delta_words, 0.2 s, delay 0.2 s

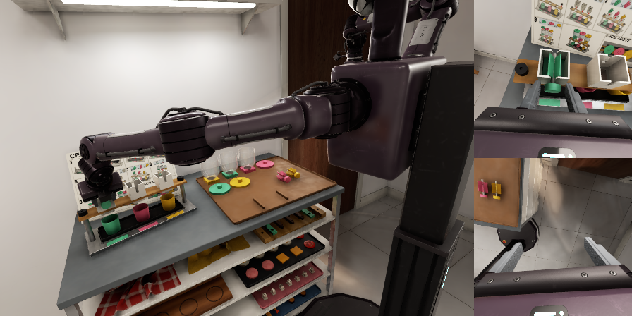R 539 144 1183, 0 100 0, 73 0 68, 110. L -475 383 691, -38 77 51, 80 0 60, 43. Base. Camera 1355, -3 36 93, 100 8 0

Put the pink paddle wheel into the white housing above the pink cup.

R right 0 L right 41 up 35 away 20 tipnear 1 open 5 B500500500
